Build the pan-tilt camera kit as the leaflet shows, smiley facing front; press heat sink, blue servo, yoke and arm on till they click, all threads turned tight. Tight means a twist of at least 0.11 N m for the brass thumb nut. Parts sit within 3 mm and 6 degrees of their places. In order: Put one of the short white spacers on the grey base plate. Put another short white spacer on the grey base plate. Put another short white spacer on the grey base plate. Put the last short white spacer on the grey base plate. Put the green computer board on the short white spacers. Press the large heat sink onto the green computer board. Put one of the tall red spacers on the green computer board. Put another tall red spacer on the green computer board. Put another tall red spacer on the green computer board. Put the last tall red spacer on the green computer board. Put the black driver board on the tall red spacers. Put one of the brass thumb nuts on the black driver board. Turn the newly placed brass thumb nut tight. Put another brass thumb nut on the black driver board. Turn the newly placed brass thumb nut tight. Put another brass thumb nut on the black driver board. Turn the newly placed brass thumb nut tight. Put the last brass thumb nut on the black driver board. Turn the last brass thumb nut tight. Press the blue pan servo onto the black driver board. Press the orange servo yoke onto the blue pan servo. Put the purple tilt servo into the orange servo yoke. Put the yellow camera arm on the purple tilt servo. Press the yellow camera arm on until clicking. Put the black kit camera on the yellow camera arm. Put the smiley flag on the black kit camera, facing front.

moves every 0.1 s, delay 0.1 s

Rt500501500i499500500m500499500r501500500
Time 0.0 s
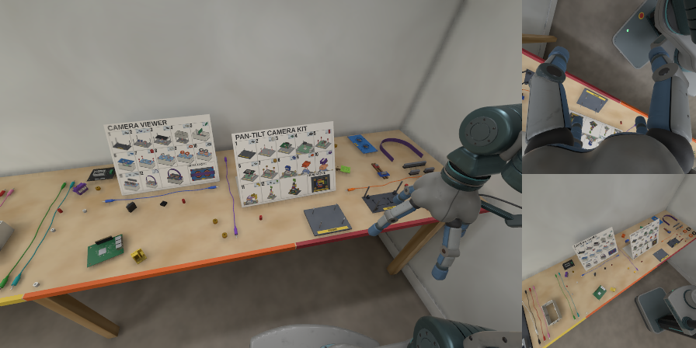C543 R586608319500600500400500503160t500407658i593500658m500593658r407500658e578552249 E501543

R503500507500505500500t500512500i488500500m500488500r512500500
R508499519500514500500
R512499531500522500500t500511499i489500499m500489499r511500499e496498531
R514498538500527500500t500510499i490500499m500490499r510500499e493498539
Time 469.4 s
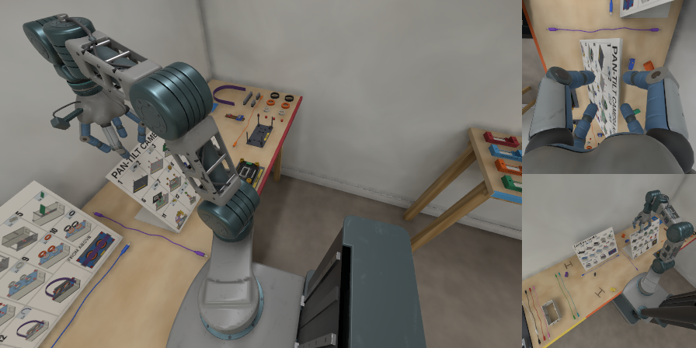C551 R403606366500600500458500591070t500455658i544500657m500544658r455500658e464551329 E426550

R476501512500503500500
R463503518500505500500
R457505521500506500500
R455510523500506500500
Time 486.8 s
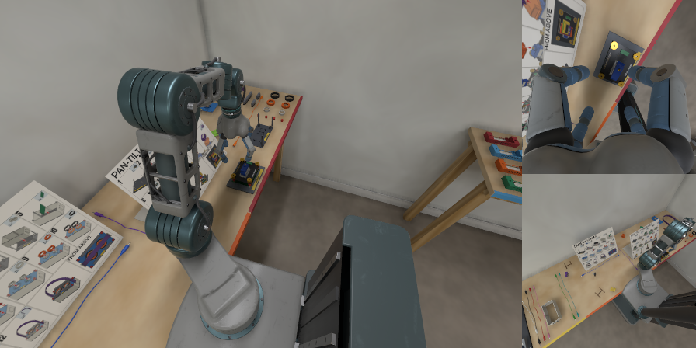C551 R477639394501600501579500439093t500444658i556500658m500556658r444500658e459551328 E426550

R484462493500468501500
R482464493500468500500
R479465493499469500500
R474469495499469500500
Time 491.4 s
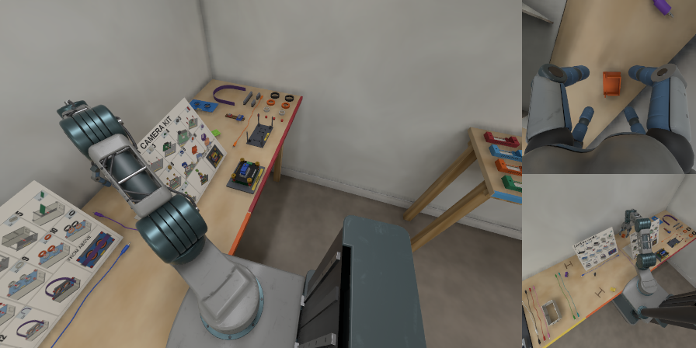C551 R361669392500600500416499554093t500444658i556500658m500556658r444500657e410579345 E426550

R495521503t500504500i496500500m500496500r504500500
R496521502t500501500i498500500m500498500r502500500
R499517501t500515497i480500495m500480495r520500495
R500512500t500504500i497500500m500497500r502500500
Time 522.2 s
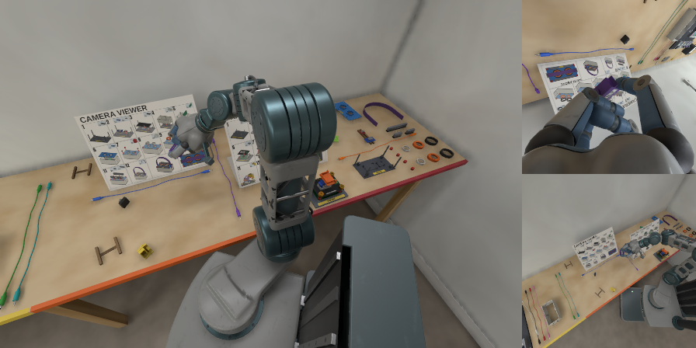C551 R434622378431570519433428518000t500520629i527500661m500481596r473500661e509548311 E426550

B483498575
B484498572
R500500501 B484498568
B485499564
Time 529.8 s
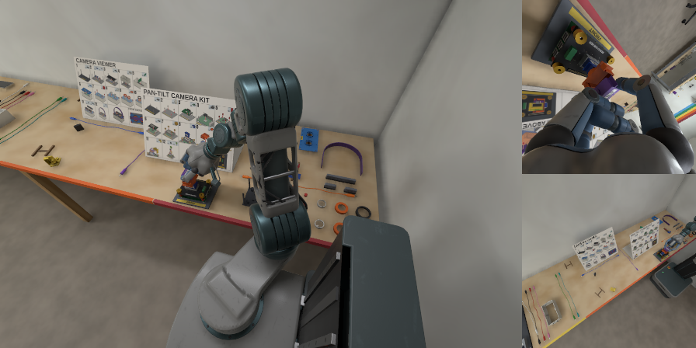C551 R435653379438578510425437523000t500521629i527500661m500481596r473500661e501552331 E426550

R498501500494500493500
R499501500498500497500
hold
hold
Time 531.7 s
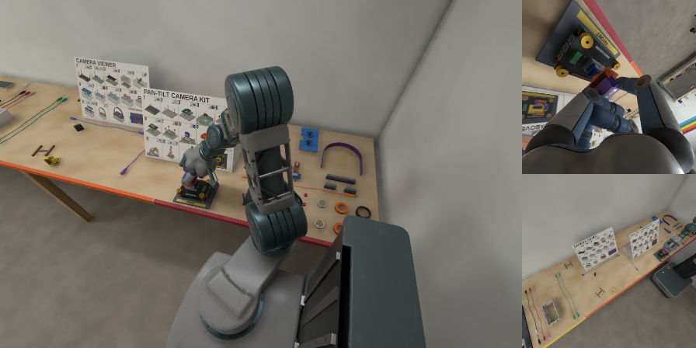C551 R434657380440578514424438518000t500521629i528500661m500481596r474500661e498553332 E426550

R502503499
hold
hold
Ri512500500r489500500
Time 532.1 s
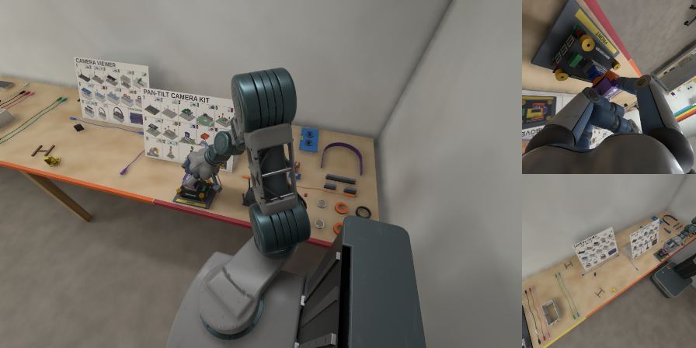C551 R435658379434574515428432517000t500521629i528500661m500481596r474500661e500554335 E426550

Ri510500500r492500499
Ri509500499r492500499
Ri508500499r491500499
Ri503500498r494500499
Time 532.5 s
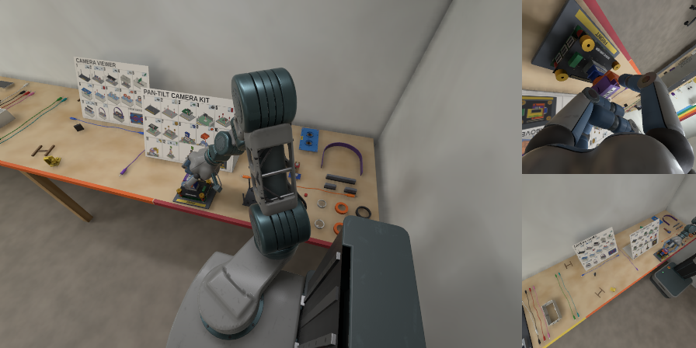C551 R435658379434574515428432517000t500521629i537500661m500481596r466500660e500554335 E426550

Ri501500498r496500498
Ri499500498r499500498
hold
Ri500500499
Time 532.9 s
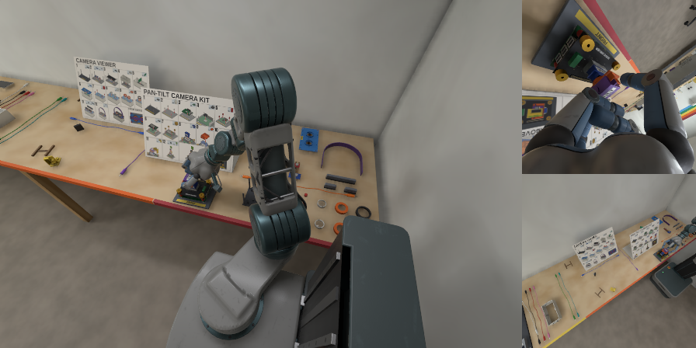C551 R435658379434574515428433517000t500521629i538500658m500481596r461500658e500554335 E426550

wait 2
R501493499
R502485499
R504477499
R504473499
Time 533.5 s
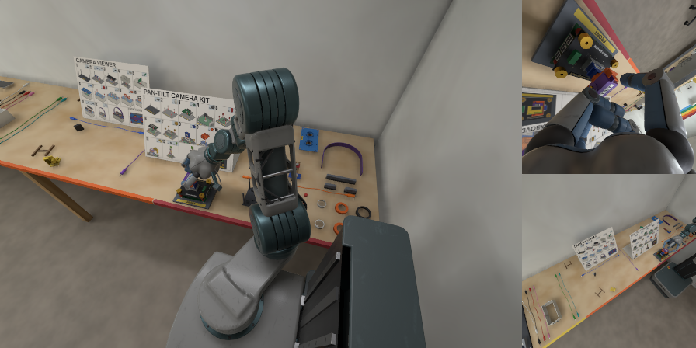C551 R435655379434574515428432517000t500521629i539500658m500481596r461500658e501553332 E426550

R504472499
R504475499
R502485500
hold
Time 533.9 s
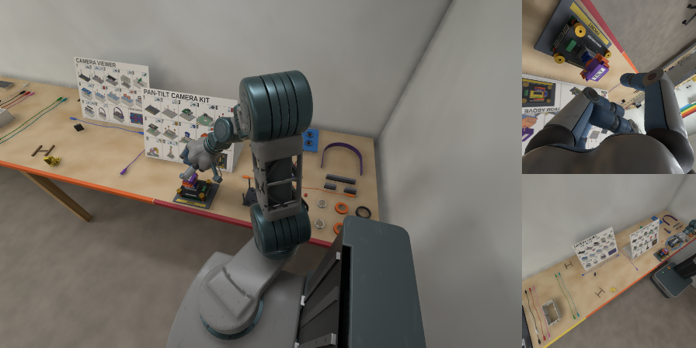C550 R437643379434574516428433517000t500521629i539500658m500481596r461500658e505549322 E426550

hold
R500500500
hold
R493501501504497499500
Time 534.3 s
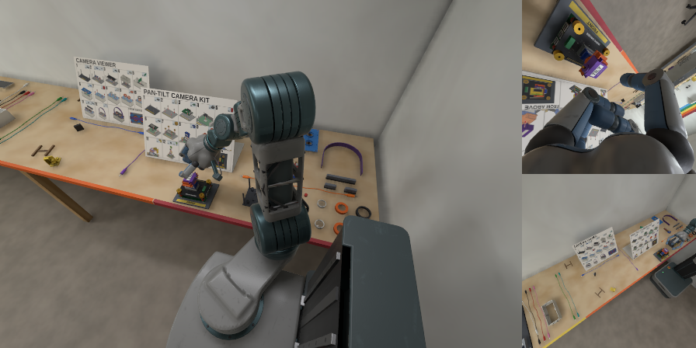C551 R437643379434574515428433517000t500521629i539500658m500481596r461500658e505549322 E426550

R481503503510493496500
R469504504516489493500e486501502
R461505505520487491500
R457505506521485490500
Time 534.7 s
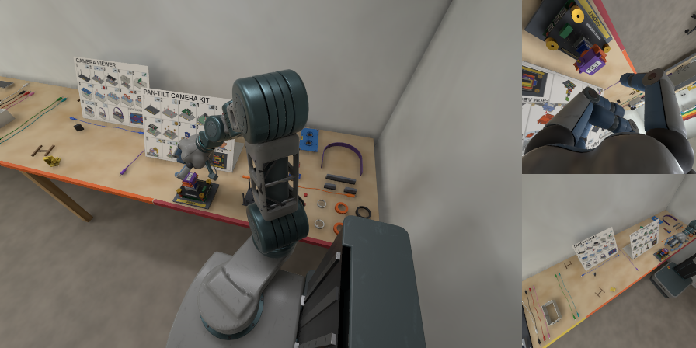C551 R428644380437575520423436497000t500521629i539500658m500481596r461500658e499550324 E426550

R454505507522484489500
R454505507522484488500
R456505506521484487500
R455505506521484486500
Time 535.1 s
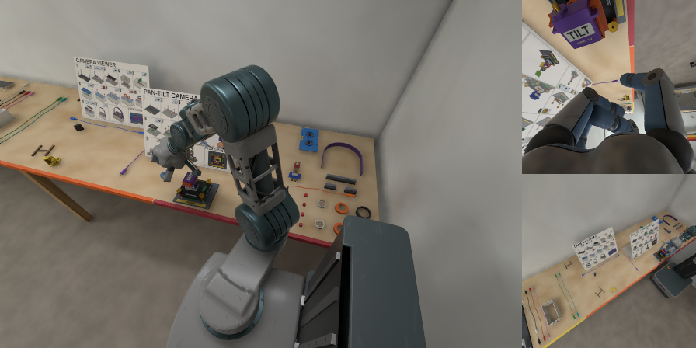C551 R410647383444577529419456462000t500521629i539500658m500481596r461500658e486551328 E426550

R455506507521484486500
R455506506520483485500
R455506506519483484500
R455506507518484484500
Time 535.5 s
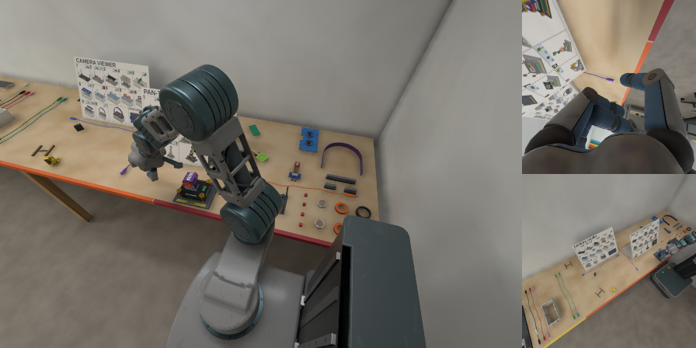C551 R391649386452579539426487434000t500521629i539500658m500481596r461500658e467553331 E426550

R455506507518484484500
R455506507517484483500e452518502
R455506507517483482500
R456506506516483481500
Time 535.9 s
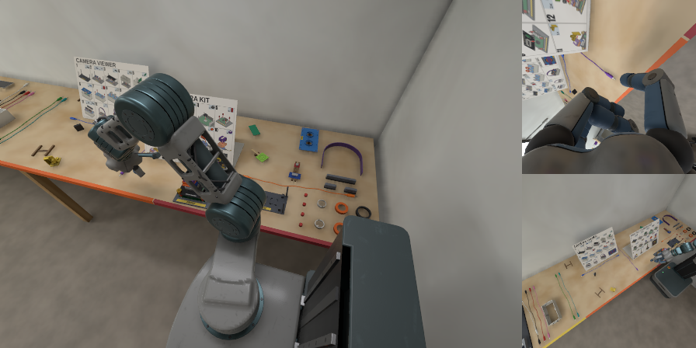C551 R373652390461579548445522419000t500521629i539500658m500481596r461500658e447560332 E426550

R455506507516484481500
R455506507515484481500
R455506507514484480500
R456506507513484479500
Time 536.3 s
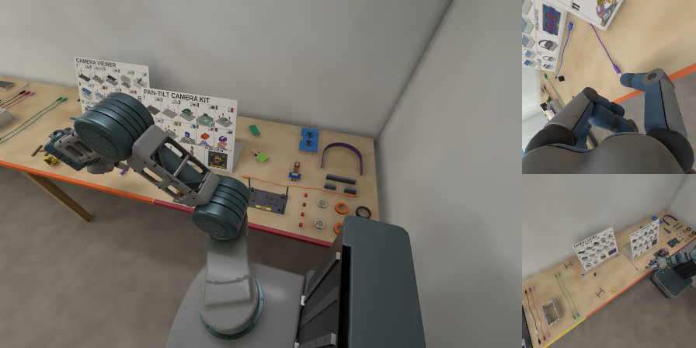C551 R354654393470577556476550417000t500521629i539500658m500481596r461500658e426569331 E426550

R455506507513484479500
R459506507511485481500
R465505506509488483500
R477503504507492488500
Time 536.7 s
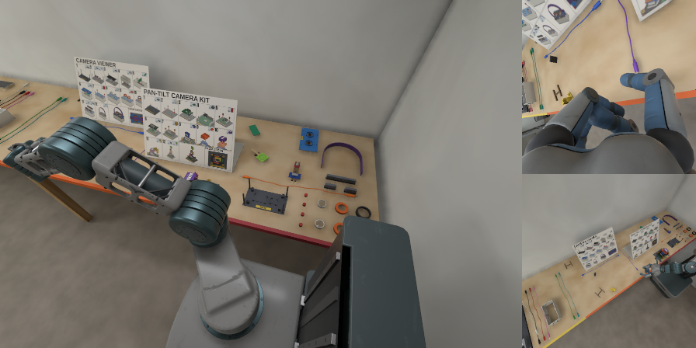C551 R337656396479575562511565425000t500521629i539500658m500481596r461500658e405581328 E426550

R489501502504496495500
hold
hold
R500501500500500500500
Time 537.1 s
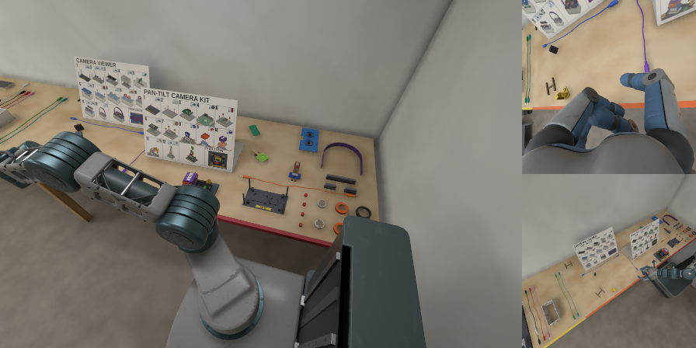C551 R332657396482574565520567429000t500521629i539500658m500481596r461500658e402583327 E426550

R500501500 B501500501
R501500501 B507500501
B518500501
B530500500
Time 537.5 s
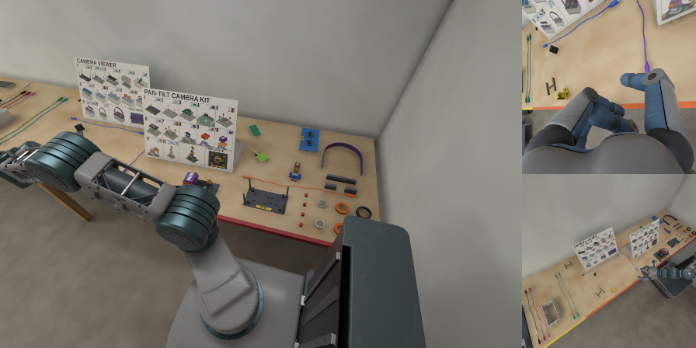C550 R332656397482574565520567429000t500521629i539500658m500481596r461500658e400583327 E426550

B542500500
B551500501
B557500501
B561500501
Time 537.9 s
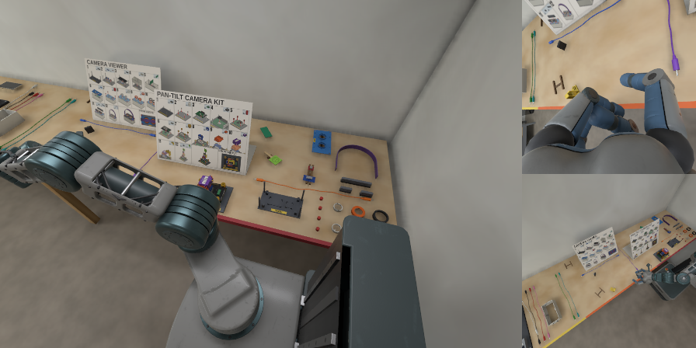C551 R332657397482574565520567429000t500521629i539500658m500481596r461500658e399583328 E426550

B562500501
B561500501
B556500501
B549500501
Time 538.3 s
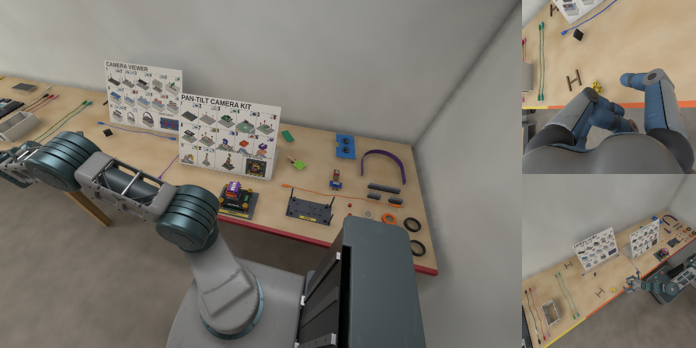C551 R332657397482574565520567429000t500521629i539500658m500481596r461500658e402583327 E426550

B539500501
B528500500
B516500500
hold
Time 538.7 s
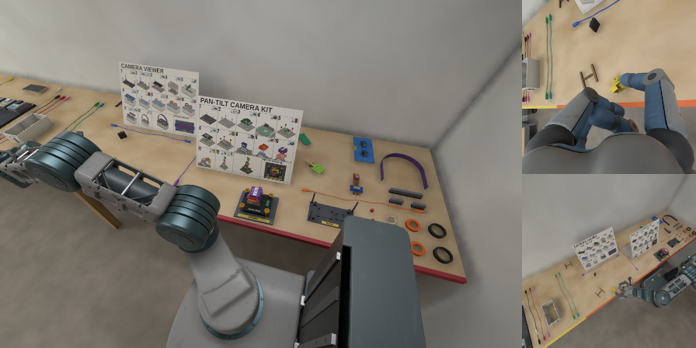C551 R333657397482574565520567429000t500521629i539500658m500481596r461500658e402584327 E426550

hold
hold
hold
hold
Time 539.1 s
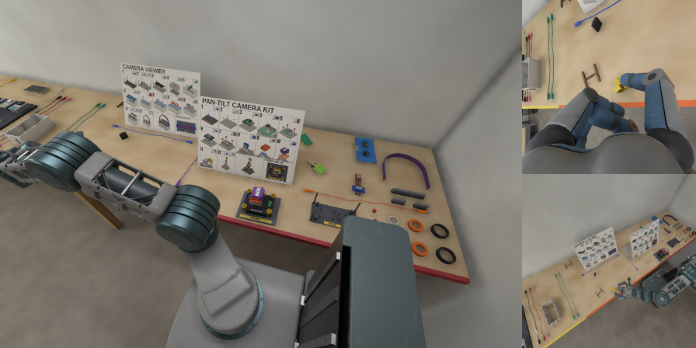C551 R332657397482574565520567429000t500521629i539500658m500481596r461500658e402583327 E426550

hold
R501510500500499500500
R502520500
R503524501500499500500
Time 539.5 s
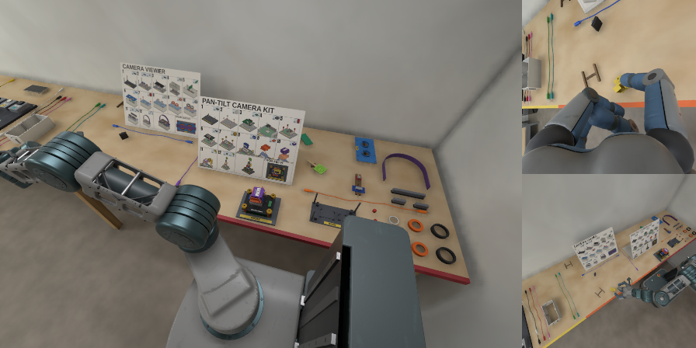C550 R333660397482574565520567429000t500521629i539500658m500481596r461500658e402585328 E426550

R502520500499498500500
R502512500
R501504500500500500500
hold
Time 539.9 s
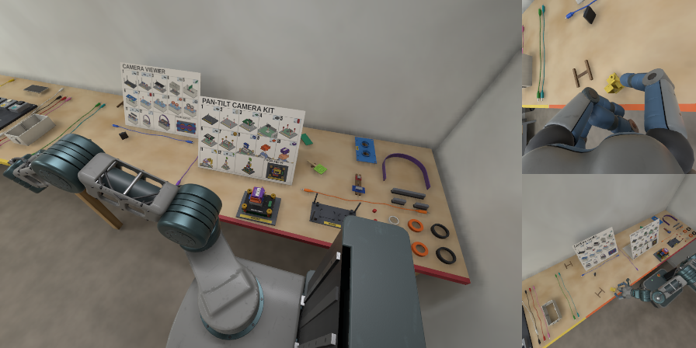C551 R334667397481574564522567429000t500521629i539500658m500481596r461500658e401586328 E426550

hold
hold
hold
hold
R499509503
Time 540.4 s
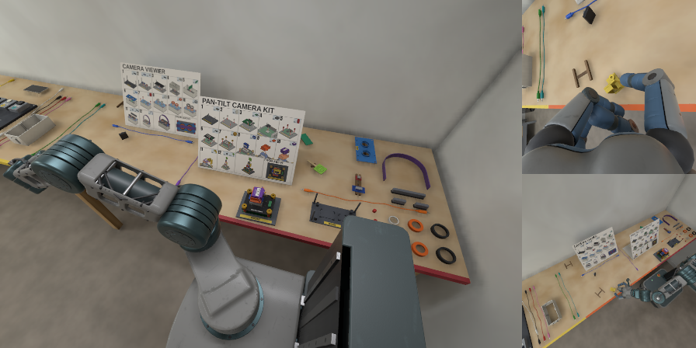C551 R334667397481574564521567429000t500521629i539500658m500481596r461500658e401587328 E426550

R498517506
R498522508
R498521508
R498518506
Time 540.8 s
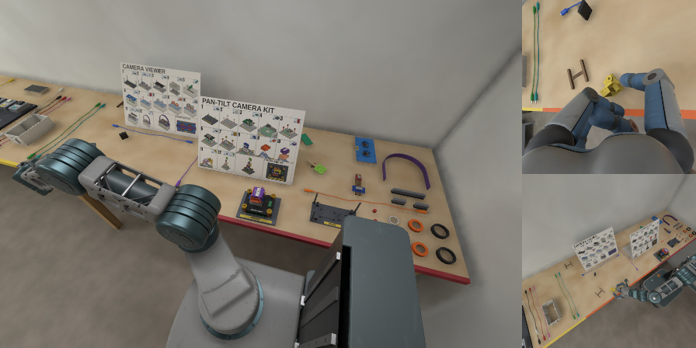C551 R333674400481574564521567429000t500521629i539500658m500481596r461500658e399592330 E426550

R498514504
R499508502
hold
hold
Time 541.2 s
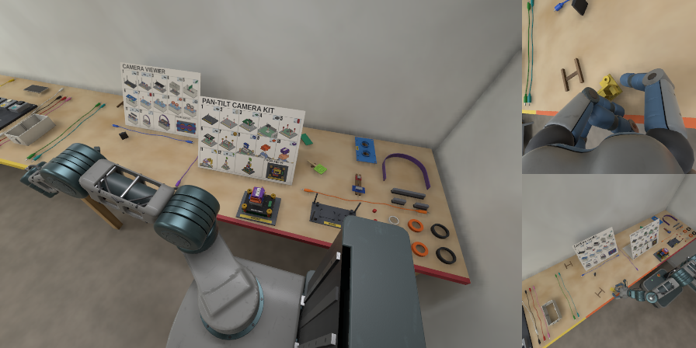C551 R332678401481574564521567429000t500521629i539500658m500481596r461500658e398595331 E426550

hold
Ri492500502r508500502
hold
Ri492500502r508500502
Ri490500500r510500500
Ri488500499r512500499
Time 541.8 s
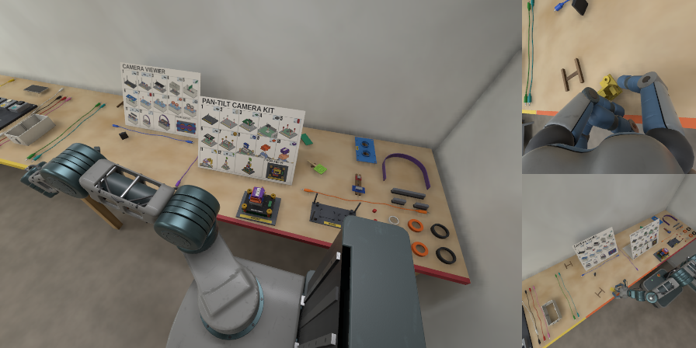C551 R332678401481574564521567429000t500521629i532500660m500481596r468500660e398595331 E426550

Ri487500498r513500498
Ri490500498r510500498
Ri487500496r514500496
Ri485500495r515500495
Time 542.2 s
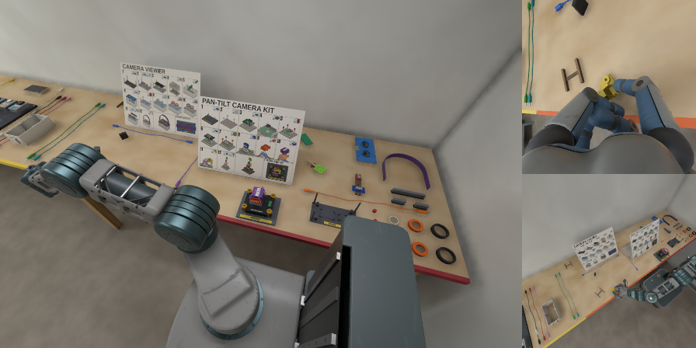C551 R332678401481574564521567429000t500521629i523500660m500481596r477500660e398595331 E426550

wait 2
R501488500
R502475500499501500500
R504463500498505503500
R507459499496511506500e510479498
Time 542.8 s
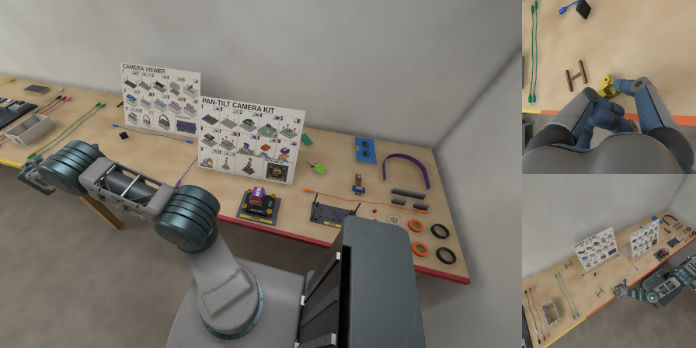C551 R333672401481575564520567428000t500521629i523500661m500481596r477500661e400589330 E426550

R508459498494518509500e508483497
R510461498493523511500e504486496
R511464497493525512500e501488496
R513465496494526512500
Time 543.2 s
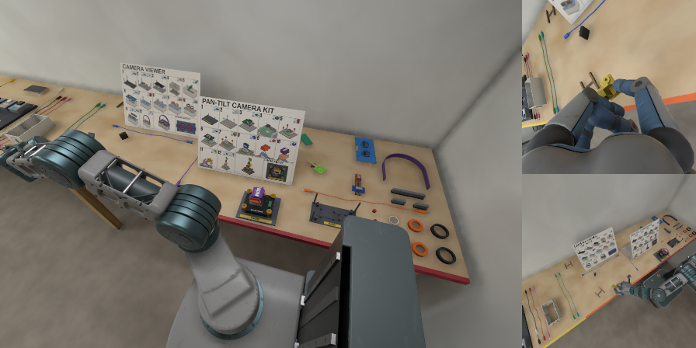C551 R337655400487578562491561421000t500521629i523500661m500481596r477500661e403582329 E426550

R519468496494527511500
R523472495495527511500
R528478493496527511500
R532483492496527511500
